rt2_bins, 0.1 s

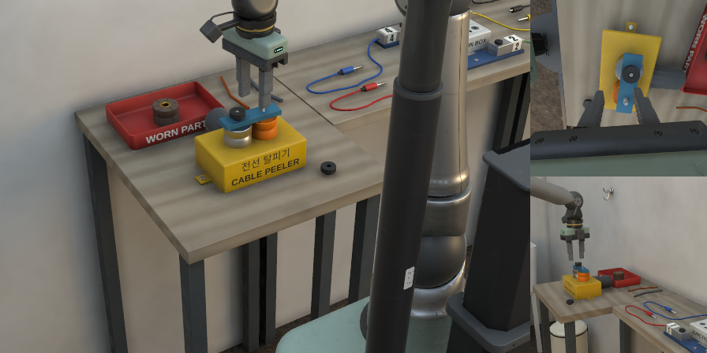R 444 50 156, 0 0 -100, 98 21 0, 40. Camera -680 709 911, 70 -42 -58, -51 -86 1

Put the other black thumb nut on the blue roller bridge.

0 121 117 127 128 128 167 152
